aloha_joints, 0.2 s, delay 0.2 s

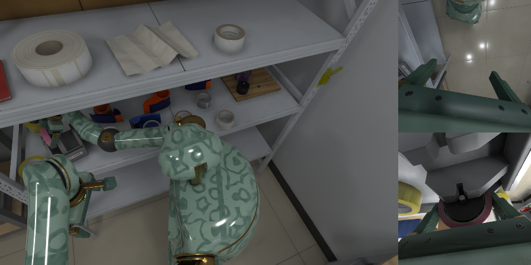R joints 90 -9 72 53 101 110 71, 697 -322 95, 44 30 -84, -57 82 0, 98. L joints 139 24 -84 98 -96 133 -147, 340 77 343, 0 0 -100, 0 100 0, 110. Torso joints 346. Base. Camera 92 254 952, -7 -58 -82, -100 4 6
[2.423, 0.425, -1.473, 1.708, -1.676, 2.318, -2.570, 1.00, 1.576, -0.165, 1.257, 0.924, 1.761, 1.926, 1.243, 0.89, 0.346, 0.000, 0.000, 0.000]

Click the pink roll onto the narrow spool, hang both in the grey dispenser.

[2.422, 0.425, -1.473, 1.709, -1.677, 2.317, -2.570, 1.00, 1.550, -0.169, 1.269, 0.929, 1.785, 1.893, 1.244, 0.80, 0.346, 0.000, 0.000, 0.000]
